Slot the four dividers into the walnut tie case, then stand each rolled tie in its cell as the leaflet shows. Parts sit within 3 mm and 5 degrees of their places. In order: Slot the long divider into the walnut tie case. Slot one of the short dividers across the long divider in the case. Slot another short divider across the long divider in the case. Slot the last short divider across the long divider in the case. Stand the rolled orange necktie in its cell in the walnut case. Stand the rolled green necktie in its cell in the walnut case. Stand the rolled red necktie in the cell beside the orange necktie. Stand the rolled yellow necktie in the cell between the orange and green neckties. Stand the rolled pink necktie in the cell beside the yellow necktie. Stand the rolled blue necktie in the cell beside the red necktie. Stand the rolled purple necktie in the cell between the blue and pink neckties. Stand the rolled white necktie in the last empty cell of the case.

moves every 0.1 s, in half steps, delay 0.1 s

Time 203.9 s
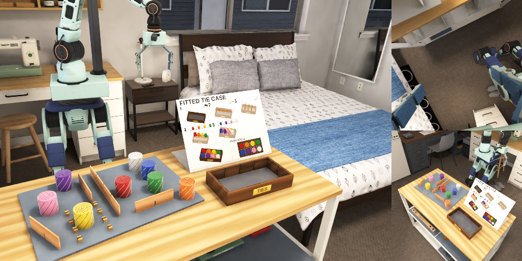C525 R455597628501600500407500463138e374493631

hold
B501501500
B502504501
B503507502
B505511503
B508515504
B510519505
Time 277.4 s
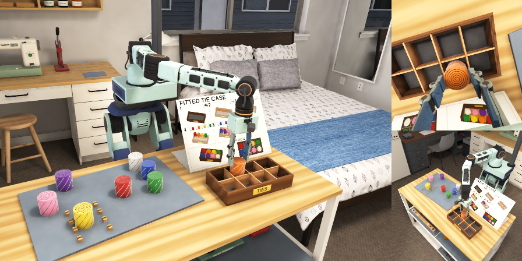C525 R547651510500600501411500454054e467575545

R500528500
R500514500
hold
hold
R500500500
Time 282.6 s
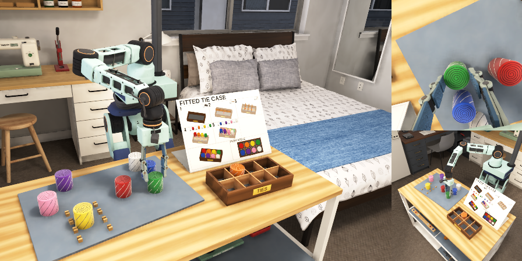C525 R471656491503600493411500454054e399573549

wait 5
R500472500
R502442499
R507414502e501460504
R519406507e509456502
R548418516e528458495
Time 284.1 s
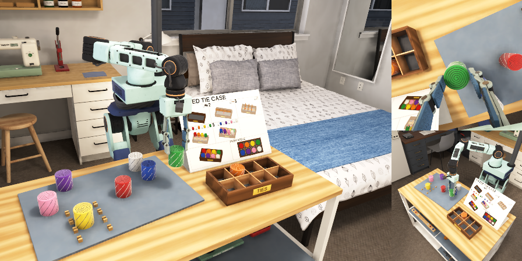C525 R492631498503600494411500454054e413560545

R604502534e579504485
R604502534e582506488
R603502536e585506492
R605502536e588504497
R602502535e590502503
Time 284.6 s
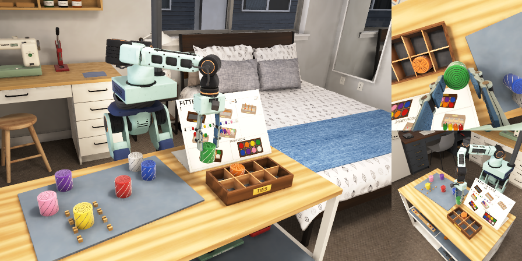C525 R521631508503600494411500454054e435561541

R604502534e591506509
R602502535e595504514
R602502535500500500500e597508522
R604500534e601508529
R602504535e596514534
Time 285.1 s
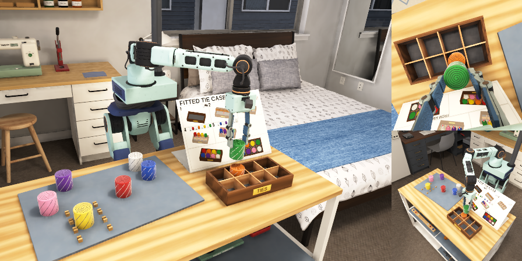C525 R549632517502600494411500454054e462562545

R602506535
R600512533
R579520524
R555526518
R527520507
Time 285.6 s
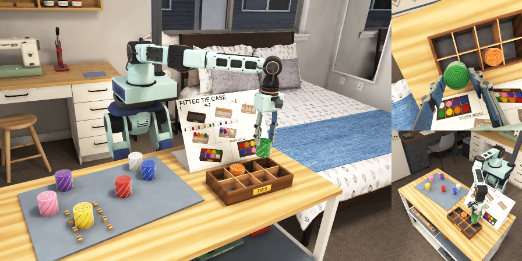C525 R575635526502600495411499454054e490566557

hold
hold
hold
R500516500
R500536500502500499500
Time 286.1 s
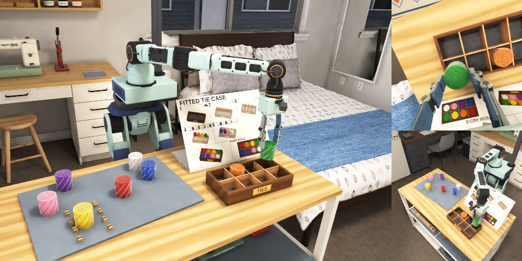C525 R578637527503600494411500454054e493568559

R500550500e499530496
R499554498e499534496
R500554500e501532498
R500550500
R500540500
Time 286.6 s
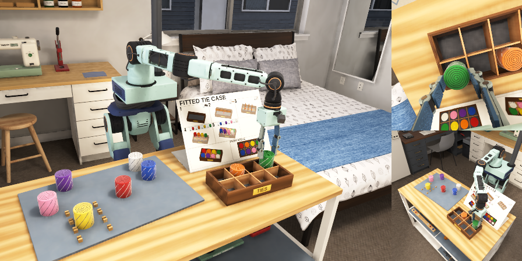C525 R578650527503600495411500454054e493575559

R500528500
R500514500
hold
R500506500
hold
R500500500500500500500
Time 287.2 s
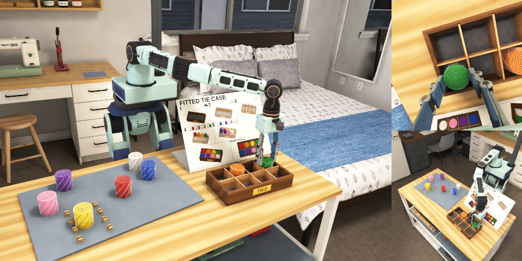C525 R578656527503600494411500454054e493578559

hold
hold
hold
R500502500500500500522
hold
R500500500
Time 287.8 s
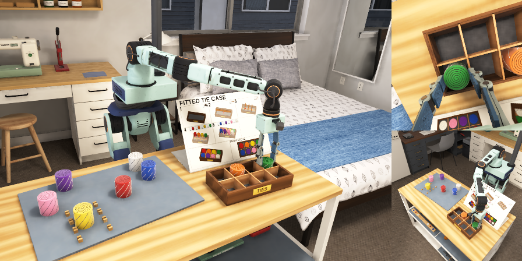C525 R578656527503600494411500454057e493577559

hold
R500498500
R500480500
R496458499
R470446489
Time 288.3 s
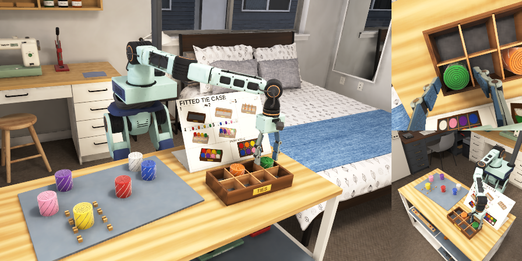C525 R578654527503600494411500454076e493577559

R436448478
R411462468502506499500e411472445
R402482468504514501500e406484453
R400496467504514501500e406490459
R398500465502512501500e406494465
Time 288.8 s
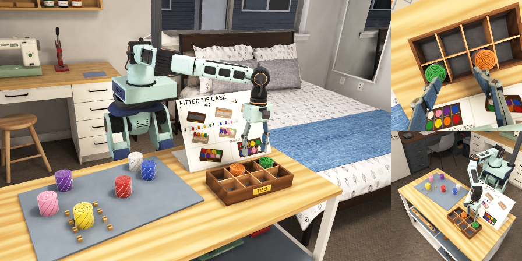C525 R561643521503600494409501458076e474568548

R398500465502510501500e408492473
R400500467502510501500e412490480
R398500467503510503500e413494486
R400500467504508501500e416498489
R400502467502508501500e418494495
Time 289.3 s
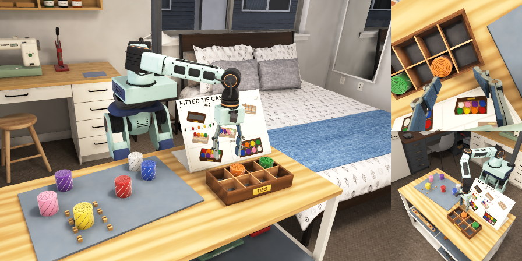C525 R534643512502600495406501467076e448566541

R398502465502510501500e417498500
R400502467502510501500e422496504
R398500465502510501500e425498506
R400500467502510501500e430500509
R400502467502510501500e433500512
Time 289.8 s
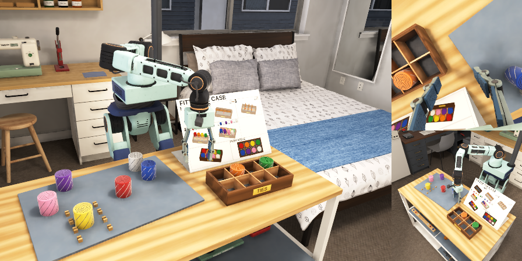C525 R506644503502600497403501475076e425565542

R402504468502508501500e438500515
R400500467501508502500e440498516
R400500467501510502500e441496520
R399500465501510502500e444498521
R400500467502510501500e451502519
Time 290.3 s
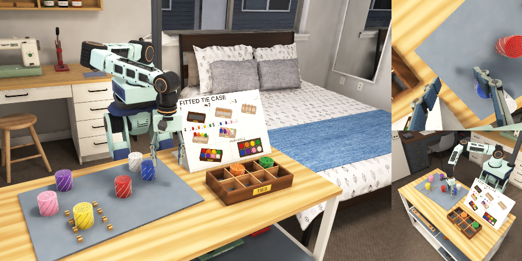C525 R479644494501600498401501484076e407565546

R400502467502512501500e457502518
R400506467502512501500e460502519
R402508466501510502500e463504518
R420514474501508502500e473510514
R443520482e480518510
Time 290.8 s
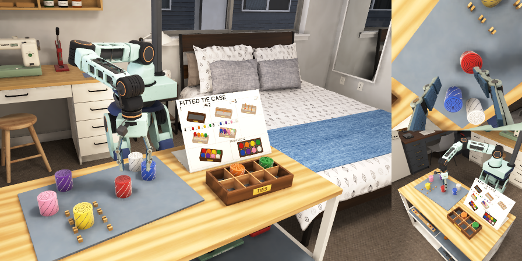C525 R452645484501600500400501494076e395566551

R468518490e489514505
Re498502501
hold
hold
R502516501498500501500
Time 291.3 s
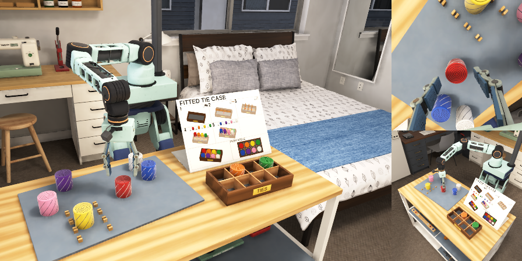C525 R444648482500600500400500496076e392568553

R502532501
R500538500498500501500
R500532500
R501518502
hold
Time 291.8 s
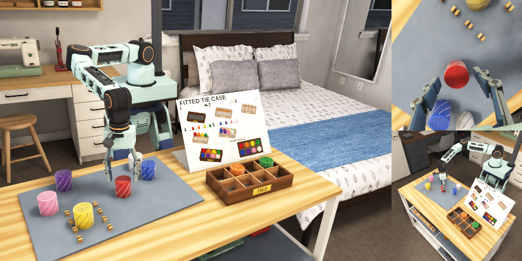C525 R444655482500600499400500496076e392571552

R500500500
R499500498500500500460
R500500500500500500460
R500500500500500500460
R500500500500500500460
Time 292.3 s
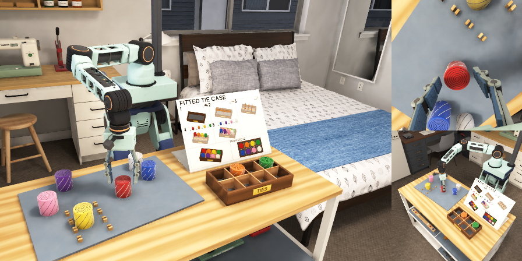C525 R444656482500600499400500496069e392571552

R500500500500500500460
R500500500500500500490
R500500500500500500490
R500500500500500500490
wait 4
R500472500e497492503
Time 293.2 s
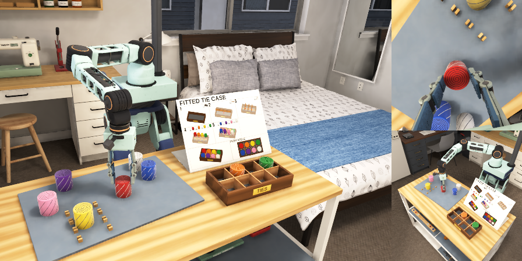C525 R444656482500600499400500496054e392571552

R502440499e497476505
R507414502e503458503
R520406505e511452501
R551420511502504499500e527456493
R581444517502508501500e543468484
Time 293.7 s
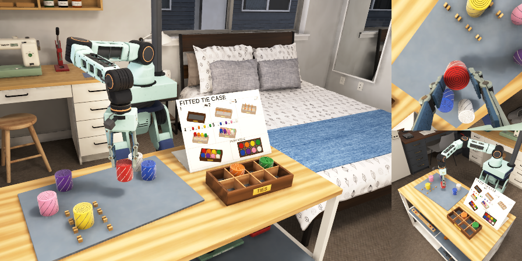C525 R447637483500600498400500496054e392563553

R599472521501512502500e554480477
R608488525500514500500e558490476
R608498525499514498500e560496476
R606502523499512498500e560500478
R606504523500512500500e568502477
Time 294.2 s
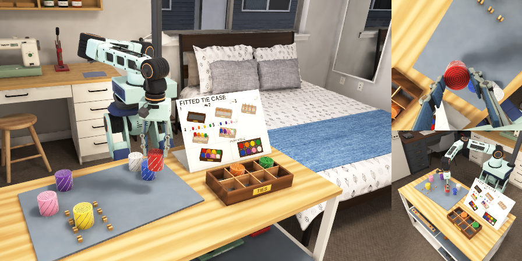C525 R475631489499600499400499508054e407558548

R608504525502512499500e573504480
R608502525499512498500e574500484
R608502525499512498500e577502487
R606502523499512498500e582508488
R608504525499514498500e585506494
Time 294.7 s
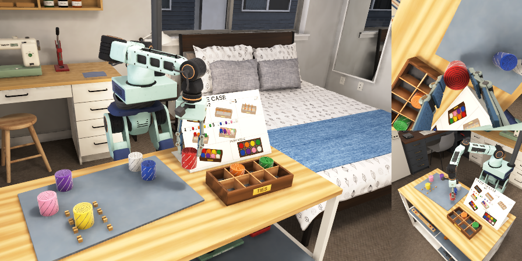C525 R504632496499600500402499519054e427558543

R608506525500514500500e589506501
R601510522500514500500e588514503
R581520517499510498500
R557528512
R526518505
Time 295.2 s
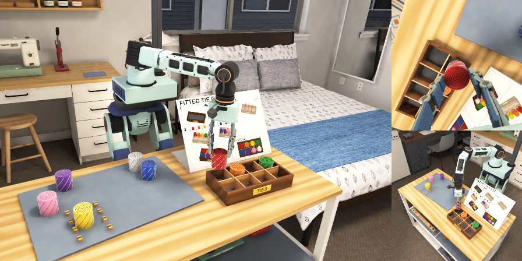C525 R530636502499600500405499530054e451562542

hold
hold
hold
R499518502
R499536502
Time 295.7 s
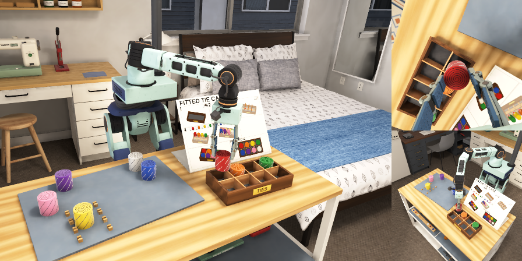C525 R532637502500600500405500530054e454563543

R498548501
R498552501e497528497
R501552502e497532497
R501550502e499528498
R500538500e498522499
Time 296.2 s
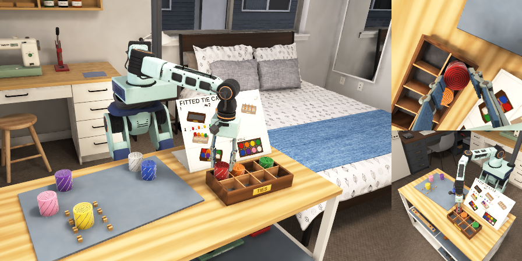C525 R532652502500600500405500530054e453570542

R500530500e500514500
R499514498e502508499
R500504500e500504500
hold
hold
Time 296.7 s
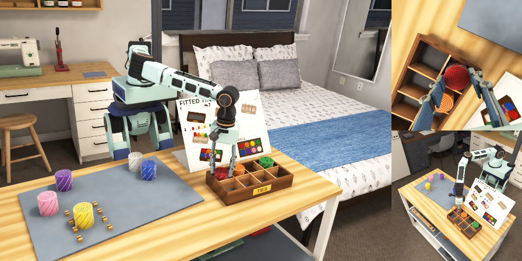C525 R532656502500600500405500530054e454573541

R500502500500500500522
hold
hold
hold
R500494500
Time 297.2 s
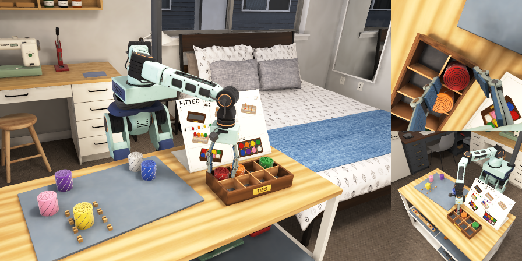C525 R532656502500600500405500530076e454573541

R498472499
R490448494
R463442479
R430452463498500501500e443472497
R410472452494500502500e430486494
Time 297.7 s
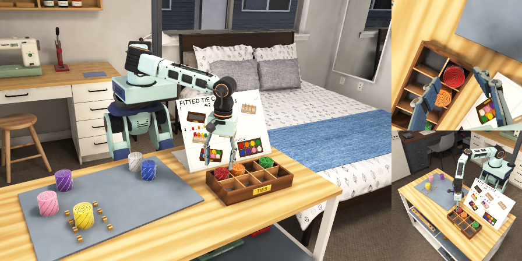C525 R526646499500600499405500530076e451567541

R406488451492500502500e432490495
R405496449493500504500e436490501
R403500447495500503500e439492504
R405500447494500502500e441498503
R405502449494500502500e443500505
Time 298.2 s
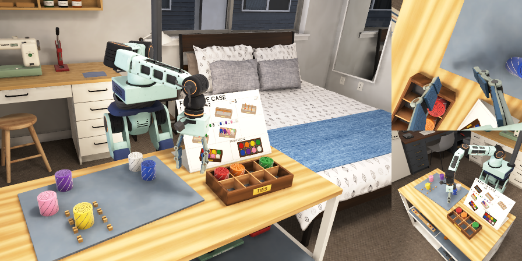C525 R498643484498600492405501530076e428564541

R405502449495500503500e450500507
R401502448495500503500e451500509
R403500447494500502500e455500508
R403500447492500502500e458502507
R405502449493500504500e461504510
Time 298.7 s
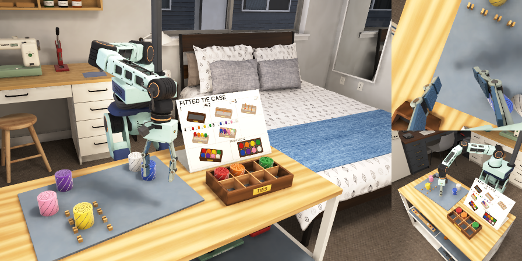C525 R474643471497599488404501530076e417564543

R403502447495502503500e469506508
R405500447494502502500e471508508
R403502447492500502500e472512505
R405502449492500502500
R404502449493500504500
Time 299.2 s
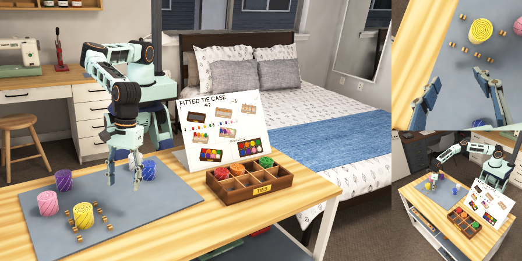C525 R448644457495598483405500530076e409566545

R403504447493500504500
R410508452492500502500e492524500
R427516460
R449522472496500501500
R477514485
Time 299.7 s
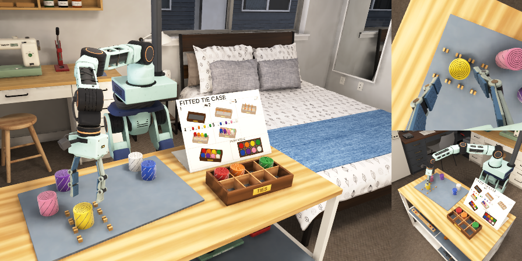C525 R425647445494597478405501530076e407571545

R495504495
hold
hold
hold
R499516498
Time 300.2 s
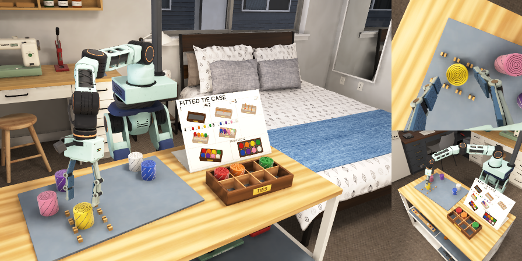C525 R423648443493597477405500530076e408573545

R499532496
R499538496501500502500
R499530498
R500518500
R500506500
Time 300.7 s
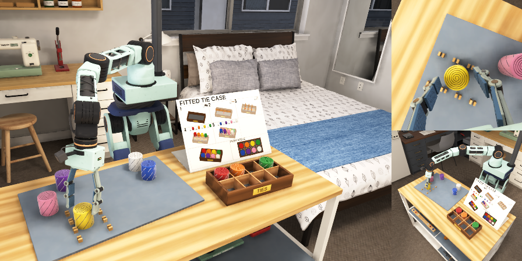C525 R423655443492597477405499530076e410576544

hold
R500498500500500500460
R500500500500500500460
R500500500500500500460
R500500500500500500460
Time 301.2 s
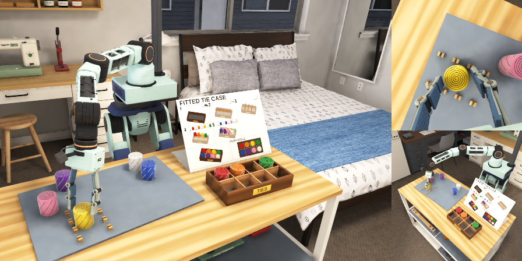C525 R423655443492597477405500530058e410577544

R500500500500500500460
R500500500500500500490
R500500500500500500490
R500500500500500500490
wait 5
R500472500
R502442501
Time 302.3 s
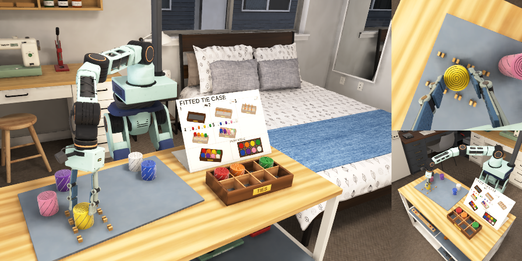C525 R423655443492597477405500530054e410577544

R507414504e493458506
R517406510e493456506
R544416523
R571444539
R587470547
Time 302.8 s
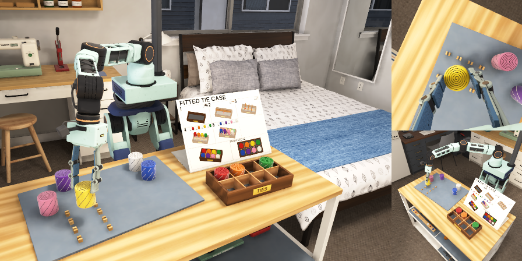C525 R427635445492597477405500530054e407565546

R593486552e498476507
R595496551e506488500
R595500551
R597502553
R597502553e526488495
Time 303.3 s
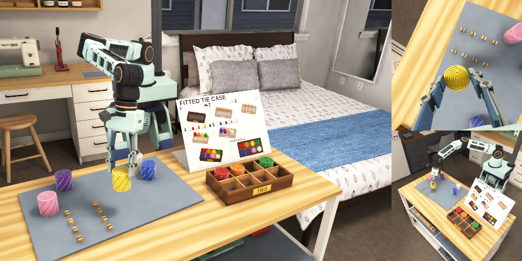C525 R452631459492597477405499530054e407557547

R597500553e531492492
R595502551e533492493
R595502551e539492492
R595502553e544492492
R597500553e551496490
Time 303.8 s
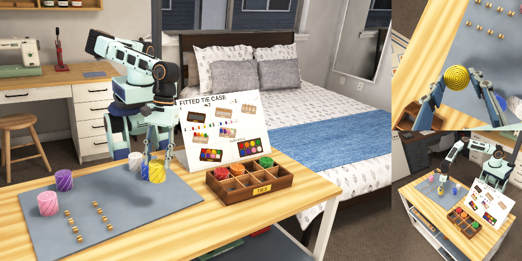C525 R478631473492597477405499530054e416554546

R597500553e556498491
R595500551e556498493
R595500551499500498500e561498494
R595502551e563502495
R595502553e570502498
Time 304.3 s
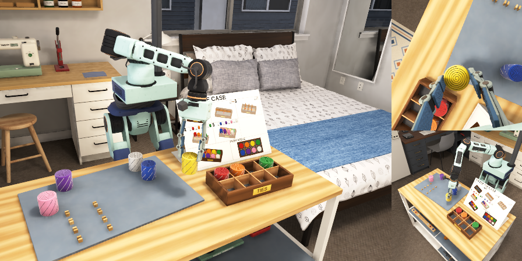C525 R505631488492597477405500530054e432553543

R595502551e573502501
R595500551e576504504
R597502553e579508508
R595502551e580508512
R597502553e583510517
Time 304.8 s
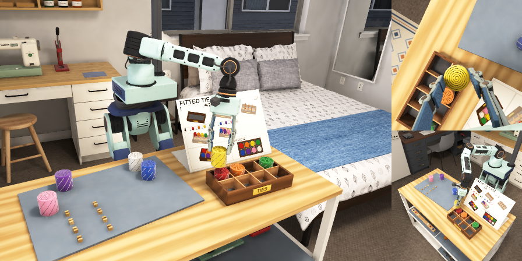C525 R531632502493597477405500530054e452554544

R595502551e582512521
R595506551e586514527
R590510550e583516530
R571520539e565520526
R548526526
